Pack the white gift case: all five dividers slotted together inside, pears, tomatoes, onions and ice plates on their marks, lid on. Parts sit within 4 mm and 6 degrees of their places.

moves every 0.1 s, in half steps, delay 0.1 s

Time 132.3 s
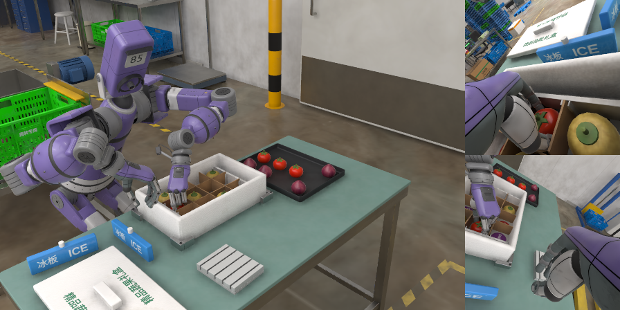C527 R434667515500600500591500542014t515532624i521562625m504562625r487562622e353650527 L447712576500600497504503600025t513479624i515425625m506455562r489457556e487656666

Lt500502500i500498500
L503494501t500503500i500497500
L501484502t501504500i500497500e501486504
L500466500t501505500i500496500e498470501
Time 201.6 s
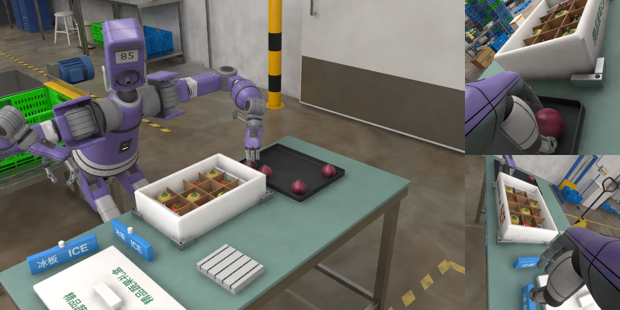C527 R369667549500600501600500509032t515523624i521570626m504570626r487570622e298659582 L509716657496600498505502600029t514483624i515424625m506457574r490460566e487660749

Lm500500497r500500497
Lt501488498i501512498m500500497r500500497
Lm500500497r500500497
Lm500500497r500500497
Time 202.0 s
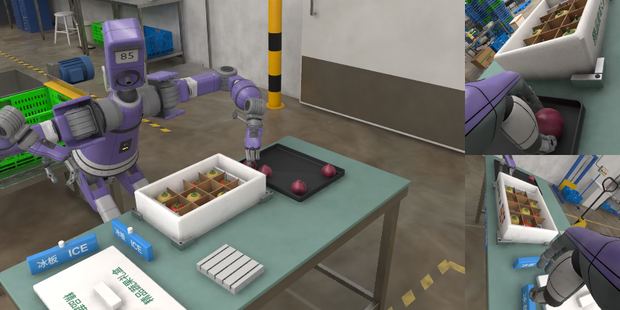C527 R369667549500600501600500509032t515523624i521570626m504570626r487570622e298659582 L509716657496600498505502600026t515482624i515425625m506456570r490460562e487660749

L500496500m500500497r500499497
L500490500
L500480500i501511498m500500497r500499498
L499468498
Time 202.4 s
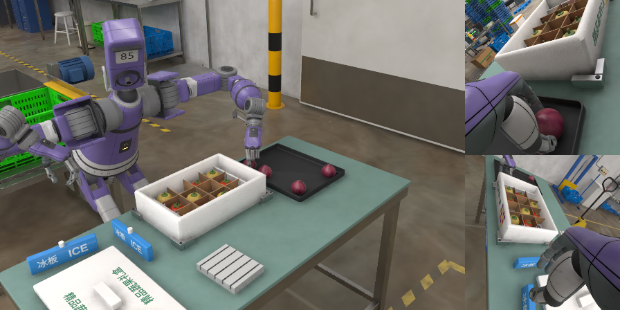C527 R369667549500600501600500509032t515523624i521570626m504570626r487570622e298659582 L509716657496600498505502600026t515482624i515426625m506456566r490459558e487660749

L499450496500498500500
L495430493500496500500m500499498r500499499
L489416483500490500500
L484410468500484500500
